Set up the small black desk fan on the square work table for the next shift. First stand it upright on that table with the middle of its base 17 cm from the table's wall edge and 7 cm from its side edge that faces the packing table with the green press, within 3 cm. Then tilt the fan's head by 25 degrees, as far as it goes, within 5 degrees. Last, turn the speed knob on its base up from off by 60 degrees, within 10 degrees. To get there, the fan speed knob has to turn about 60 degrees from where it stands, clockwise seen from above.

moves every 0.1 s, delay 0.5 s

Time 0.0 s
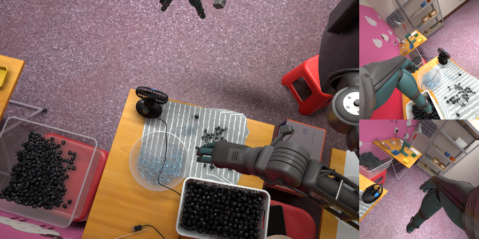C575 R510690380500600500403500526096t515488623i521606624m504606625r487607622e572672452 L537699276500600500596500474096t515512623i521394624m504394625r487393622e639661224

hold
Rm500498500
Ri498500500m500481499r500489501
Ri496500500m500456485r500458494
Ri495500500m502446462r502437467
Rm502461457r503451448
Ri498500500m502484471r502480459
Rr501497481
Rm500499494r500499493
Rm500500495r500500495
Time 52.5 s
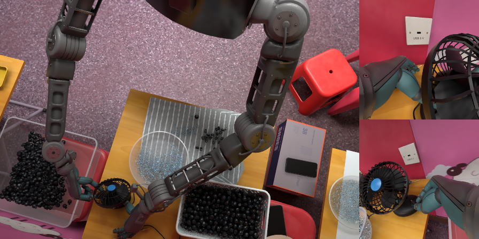C575 R435776252575564484478500402000t515538624i516556625m506544574r490540566e418713366 L455780231440579510523505597096t535512622i521400626m504400625r488399622e563716296

Ri500498500 Lt466469503
hold
Ri500501500
Ri500501500
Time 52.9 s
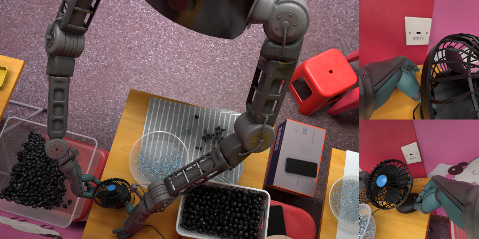C575 R437777254575564484479500402000t515538624i516558626m506544575r490540566e416715370 L454779231440580510523505597096t535513622i521400626m504400625r488399622e563716296

hold
hold
hold
R500501502
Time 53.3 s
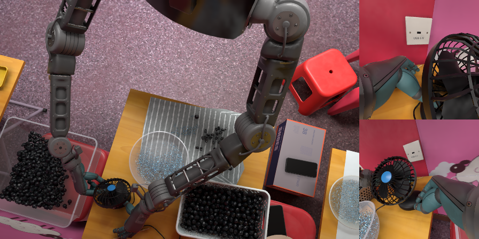C575 R439777255575564484479500402000t515538624i516556626m506544575r490540566e416716371 L455780231440579510523505597096t536512622i521400626m504400625r488399622e563716296

hold
R499501502
hold
hold
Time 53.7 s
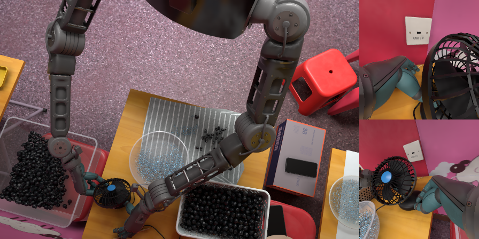C575 R439777256575564484479500402000t515538624i516557626m506544575r490540566e416716371 L455780231440580510523505597096t536511622i521400626m504400625r488399622e563716296

hold
R498496503
R495492503
R490494502 L501521507
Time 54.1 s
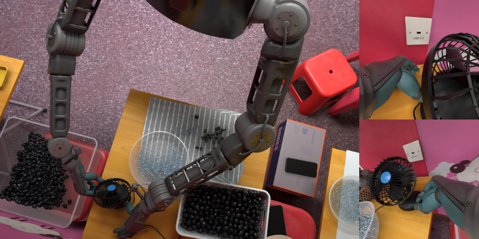C575 R439777255575564484479500402000t515538624i516557626m506544575r490540566e416716371 L455780231440580510523505597096t536511622i521400626m504400625r488399622e563716296

R488498499500501500500 L500518507
R489501495 L499516507
R492502492500502500500 L499515507
R492502491 L500516505t470473502
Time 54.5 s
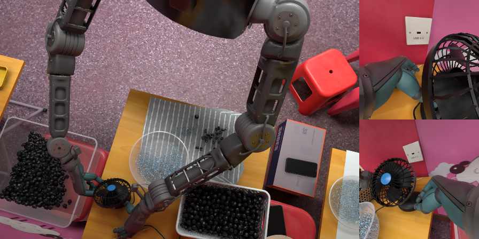C575 R438776255575564484479500402000t515538624i516557626m506544575r490540566e416715371 L455780231440579510523505597096t536511622i521400626m504400625r488399622e563716296

R492502492500502500500 Lt470473501
R495502496 Lt470474500
Lt470474500
Lt470474500
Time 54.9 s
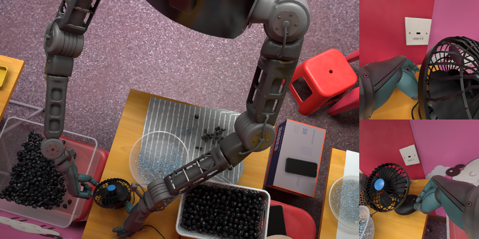C575 R433775252575564483477500403000t515538624i516557626m506544575r490540566e417714368 L454778232439579511522503597094t529508624i521400626m504400625r488399622e563717296

Lt470474499
hold
Lt471475499
hold
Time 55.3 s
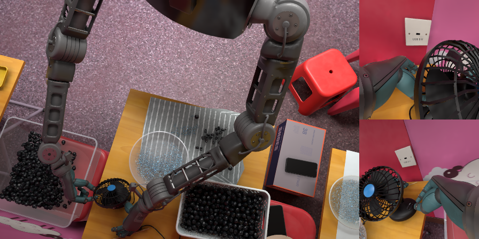C575 R431775249575564481476500403000t515538624i516557626m506544575r490540566e419712364 L453778232439578512521502598093t525508624i521400626m504400625r488399622e563717297

hold
R501501502 Lt471475499
hold
Lt471475499
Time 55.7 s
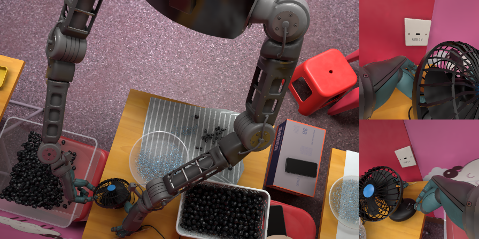C575 R431775249574564481476500403000t515538624i516557626m506544575r490540566e419712364 L453778232439578512521502598094t524508624i521400626m504400625r488399622e563717296

hold
hold
Lt471475499
hold
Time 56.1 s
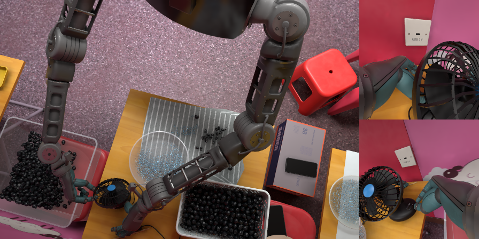C575 R431775249574564481476500403000t515538624i516557626m506544575r490540566e419712364 L453778232439578512521502598094t523508624i521400626m504400625r488399622e563717297

hold
hold
hold
hold
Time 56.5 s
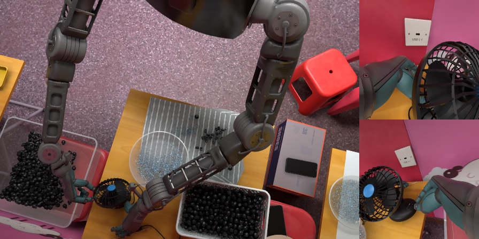C575 R431775249574564481476500403000t515538624i516557626m506544575r490540566e419712364 L453778232439578512521502598094t523508624i521400626m504400625r488399622e563717297

hold
hold
hold
hold
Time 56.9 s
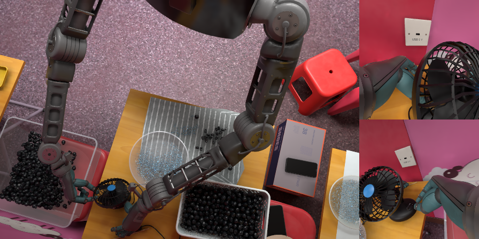C575 R431775249574564481476500403000t515538624i516557626m506544575r490540566e419712364 L453778232439578512521502598094t523508624i521400626m504400625r488399622e563717297

hold
hold
Lt471476499
hold
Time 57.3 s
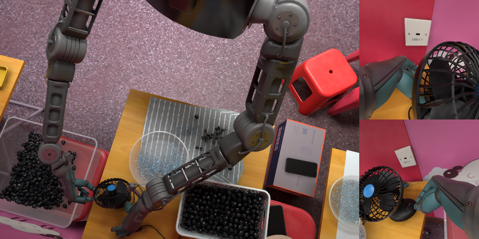C575 R431775249574564481476500403000t515538624i516557626m506544575r490540566e419712364 L453778232439578512521502598094t523508624i521400626m504400625r488399622e563717297

hold
hold
hold
hold
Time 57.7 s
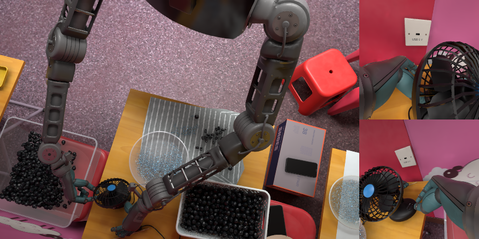C575 R431775249574564481476500403000t515538624i516557626m506544575r490540566e419712364 L453778232439578512521502598094t523508624i521400626m504400625r488399622e563717297

hold
hold
hold
hold
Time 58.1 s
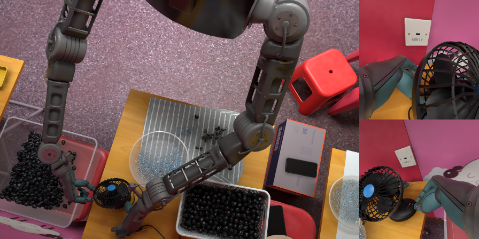C575 R431775249574564481476500403000t515538624i516557626m506544575r490540566e419712364 L453778232439578512521502598094t523509624i521400626m504400625r488399622e563717297

Lt471476499
hold
Lt470477499
hold
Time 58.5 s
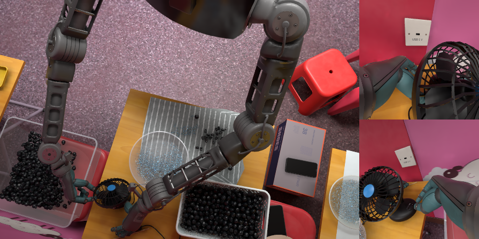C575 R431775249574564481476500403000t515538624i516557626m506544575r490540566e419712364 L453778232439578512521502598094t523509624i521400626m504400625r488399622e563717297

hold
Lt471477499
hold
R503502504
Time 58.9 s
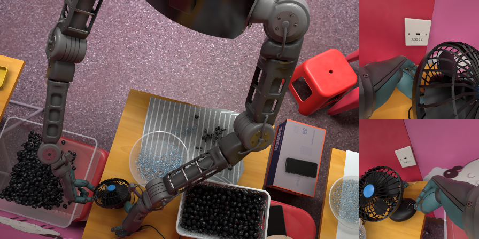C575 R431775249574564481476500403000t515538624i516557626m506544575r490540566e419712364 L453778232439578512521502598094t523509624i521400626m504400625r488399622e563717297

R508503505501498501500
R512504506501497501500
R511503504
R509503503500499500500
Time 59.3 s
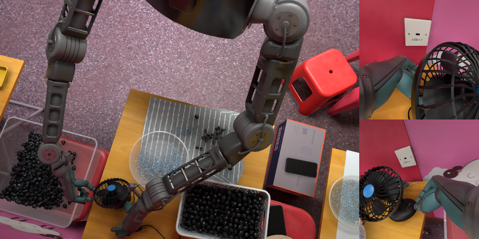C575 R431775249574564481476500403000t515538624i516557626m506544575r490540566e419712364 L453777232438578512521502598094t522509624i521400626m504400625r488399622e562717297

R508503502
R507503502 Lt471478499
R506502502
R506502502i500499500e499498499
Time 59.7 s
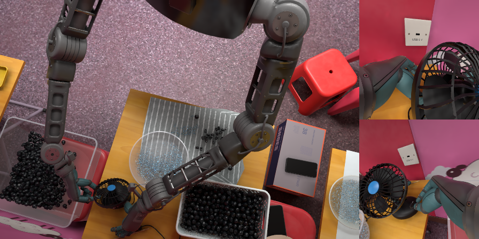C575 R434776250574565484478500402000t515538624i516557626m506544575r490540566e419713364 L453777232438578512521502598094t522509624i521400626m504400625r488399622e562717297

R507503502
R506503502
hold
R506502503
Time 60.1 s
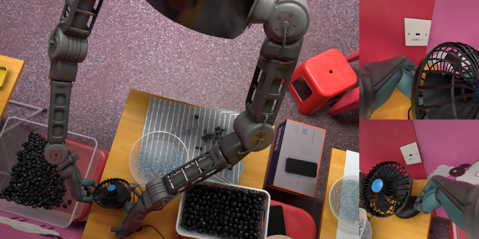C575 R437776250574565484478500402000t515538624i516557626m506544575r490540566e420714364 L453777232438578512521502598094t522509624i521400626m504400625r488399622e562717297

Rt500500501
hold
hold
hold
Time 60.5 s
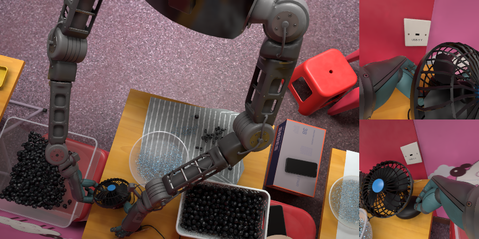C575 R437776249574565483478500402000t515538624i516556626m506544575r490540566e419713364 L452777232439578511521502598095t522510624i521400626m504400625r488399622e562717296

R503502503t501499500
R499501504i500498499
R494500504t501498500
R489499504500502500500
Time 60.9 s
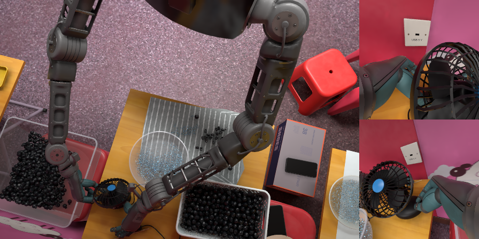C575 R437776250574565484478500402000t514538625i516557626m506544575r490540566e419713364 L452777232439578511521502598095t522510624i521400626m504400625r488399622e562717296

R486498503500503500500t500499500
R487498502500503500500t500501500i500501501
R493499501
R498501502i500501500
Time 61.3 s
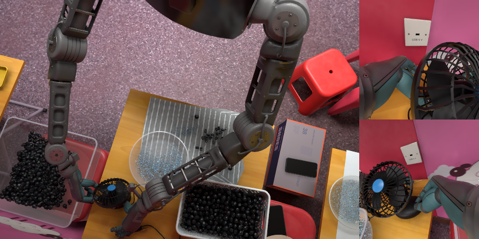C575 R437776250574565484479500402000t515538625i516557626m506544575r490540566e419713364 L453777232439578512521502598095t522509624i521400626m504400625r488399622e562717296

hold
R501501503 Lt471478499
hold
hold
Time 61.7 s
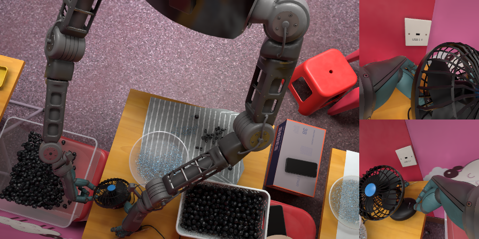C575 R431775250574565481475500403000t515537625i516556626m506544575r490540566e418712365 L453777232438578512521502598095t522509624i521400626m504400625r488399622e562717297

hold
hold
hold
R502501503
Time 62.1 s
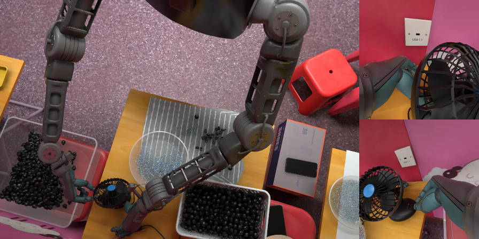C575 R431775249574565481475500403000t516538625i516556625m506544575r490540566e418712364 L453777232438578512521502598095t522509624i521400626m504400625r488399622e562717297

hold
hold
hold
hold
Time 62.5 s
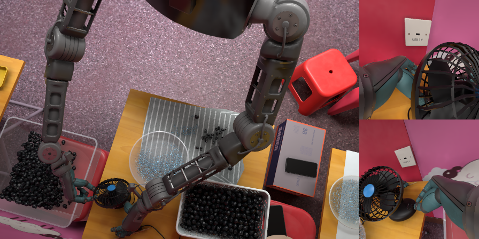C575 R431775249574565481475500403000t516538625i516556625m506544575r490540566e418712365 L453777232438578512521502598095t522509624i521400626m504400625r488399622e562717297

hold
hold
hold
Lt471479499
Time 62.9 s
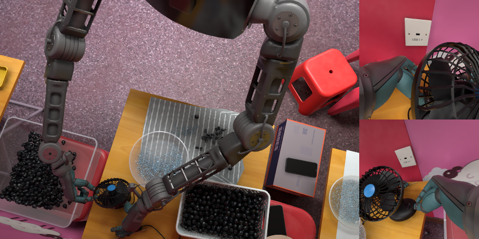C575 R431775249574565481475500403000t516538625i516556625m506544575r490540566e418712365 L453777232438578512521502598095t522509624i521400626m504400625r488399622e562717297

hold
hold
hold
hold
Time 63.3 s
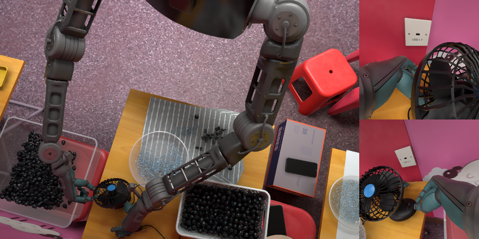C575 R431775250574565481475500403000t516538625i516556625m506544575r490540566e418712365 L453777232438578512521502598095t522509624i521400626m504400625r488399622e562717297

hold
hold
hold
hold
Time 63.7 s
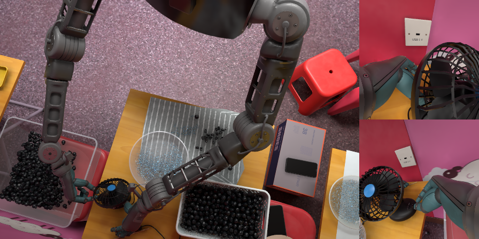C575 R431775250574565481475500403000t516538625i516556625m506544575r490540566e418712365 L453777232438578512521502598095t522509624i521400626m504400625r488399622e562717297

hold
hold
hold
hold
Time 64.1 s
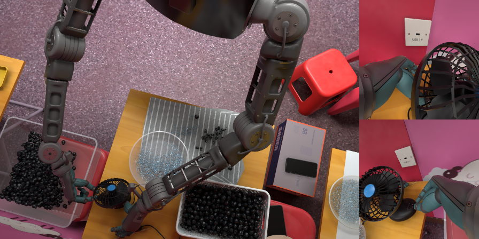C575 R431775249574565481475500403000t516538625i516556625m506544575r490540566e418712365 L453777232438578512521502598095t522509624i521400626m504400625r488399622e562717297

hold
hold
hold
hold
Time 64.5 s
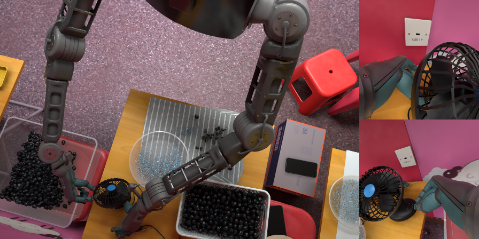C575 R431775249574565481475500403000t516538625i516556625m506544575r490540566e418712365 L453777232438578512521502598095t522509624i521400626m504400625r488399622e562717297

hold
hold
hold
hold
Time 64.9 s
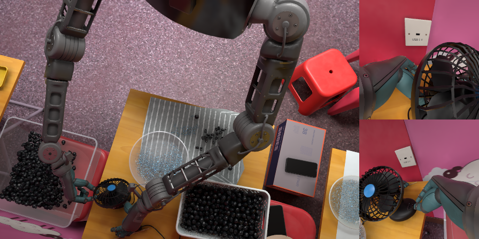C575 R431775249574565481475500403000t516538625i516556625m506544575r490540566e418712365 L453777232438578512521502598095t522509624i521400626m504400625r488399622e562717297

hold
hold
hold
hold
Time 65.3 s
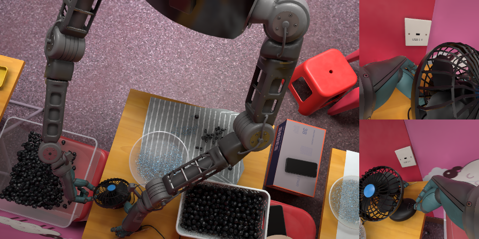C575 R431775249574565481475500403000t516538625i516556625m506544575r490540566e418712365 L453777232438578512521502598095t522509624i521400626m504400625r488399622e562717297

hold
Lt471480499
hold
hold
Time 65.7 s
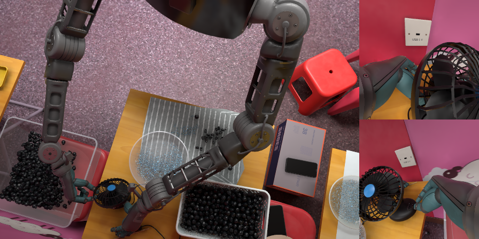C575 R431775249574565481475500403000t516538625i516556625m506544575r490540566e418712365 L453777232438578512521502598095t522509624i521400626m504400625r488399622e562717297

hold
hold
hold
hold
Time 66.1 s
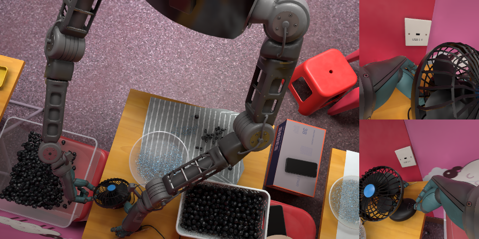C575 R431775249574565481475500403000t516538625i516556625m506544575r490540566e418712365 L453777232438578512521502598095t522509624i521400626m504400625r488399622e562717297

hold
hold
hold
hold
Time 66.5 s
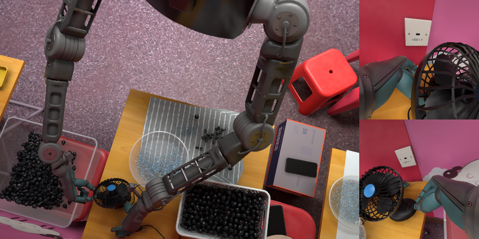C575 R431775249574565481475500403000t516538625i516556625m506544575r490540566e418712365 L453777232438578512521502598095t522509624i521400626m504400625r488399622e562717297

hold
hold
hold
hold
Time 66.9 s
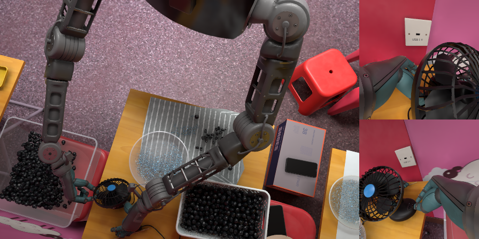C575 R431775249574565481475500403000t516538625i516556625m506544575r490540566e418712365 L453777232438578512521502598095t522509624i521400626m504400625r488399622e562717297

hold
hold
hold
hold
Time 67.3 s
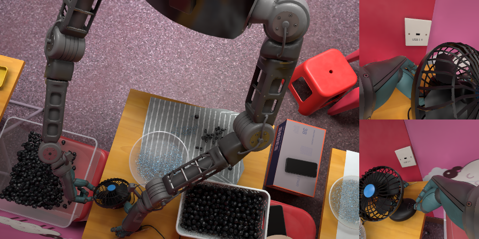C575 R431775249574565481475500403000t516538625i516556625m506544575r490540566e418712365 L453777232438578512521502598095t522509624i521400626m504400625r488399622e562717297

hold
hold
hold
hold
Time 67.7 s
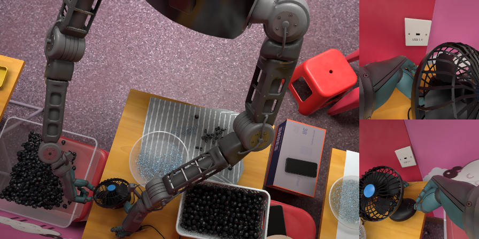C575 R431775249574565481475500403000t516538625i516556625m506544575r490540566e418712365 L453777232438578512521502598095t522509624i521400626m504400625r488399622e562717297

hold
R491496506 L503513504
R481489509501500501500 L501506505
R476479510502500505500 L499500504
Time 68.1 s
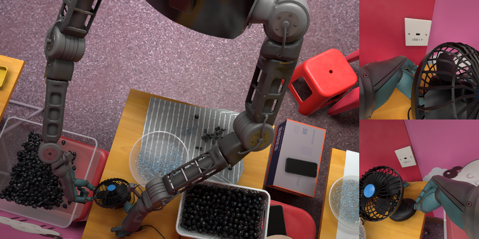C575 R431775249574565481475500403000t516538625i516556625m506544575r490540566e418712365 L453777232438578512521502598095t522509624i521400626m504400625r488399622e562717297

R479472509502500509500 L500496501t478483498
R483468507503500511500e467477517 L510495497
R486467507503499511500e470473513 L519493495t492491499
R488471506503499509500e477476509 L523484494t512509502
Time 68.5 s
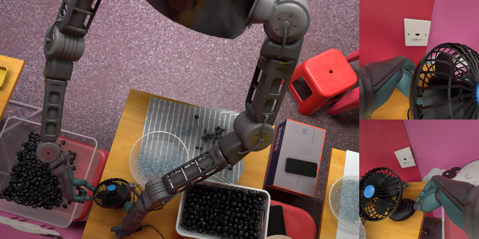C575 R427773251573565481475500403000t516538625i516556625m506544575r490540566e415711366 L452776233439578511520502598092t514507624i521400626m504400625r488399622e562717297

R490479504502500507500e485482506 L524476494t520515502
R494489502501500504500 L525469495t517513501
R499496501 L524464496t510507500e531487490
L522460497e530485489
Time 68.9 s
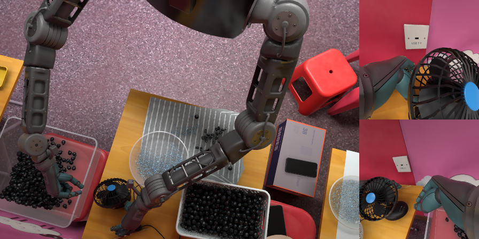C575 R418760255563576484475500403000t516538625i516556625m506544575r490540566e402702373 L456773233440580507520506598076t492490623i521400626m504400625r488399622e567718297

L520457497t503501500e527484490
L516463498e521486493
L512473499e515489495
L506486500e508494498
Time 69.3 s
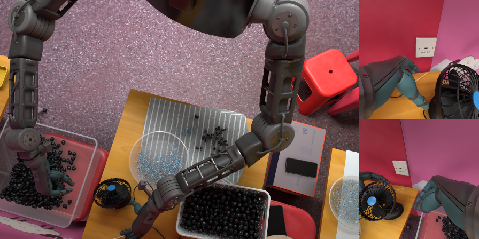C575 R415754256557581485475500403000t516538625i516556625m506544575r490540566e397697375 L466760231440580506520507598091t512506625i521400626m504400625r488399622e580715294

Le503498499
hold
hold
hold
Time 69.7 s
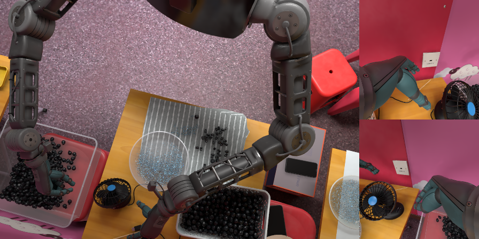C575 R416754256557581485475500403000t516538625i516556625m506544575r490540566e397697375 L473746230440580506520507598092t515507625i521400626m504400625r488399622e588710291

hold
R499500499
R499499497 L500500499
hold
